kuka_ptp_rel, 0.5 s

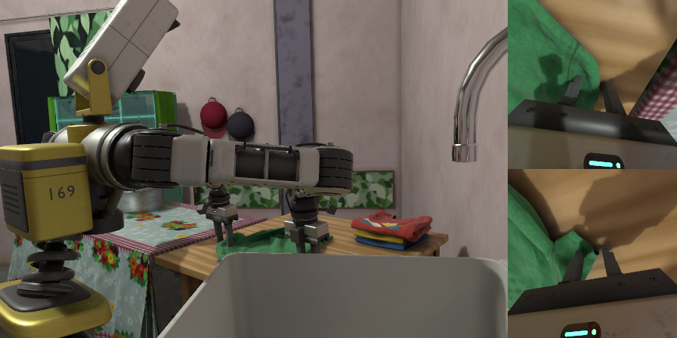R joints 81 41 -99 92 -102 72 57, 488 -196 15, 9 -1 -100, -7 -100 0, 34. L joints 69 33 -82 87 68 -82 51, 498 145 16, 10 -1 -100, 7 100 0, 40. Torso joints 307. Base. Camera -337 -827 400, 71 70 -12, 70 -71 -5

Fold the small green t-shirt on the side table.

R: PTP_REL {A1 0.12, A2 -0.78, A3 -0.01, A4 -0.07, A5 -0.32, A6 0.38, A7 0.71}
R: GRIP(26.8)
L: PTP_REL {A1 -0.14, A2 -0.63, A3 -0.05, A4 -0.52, A5 -0.06, A6 0.00, A7 0.13}
L: GRIP(29.3)
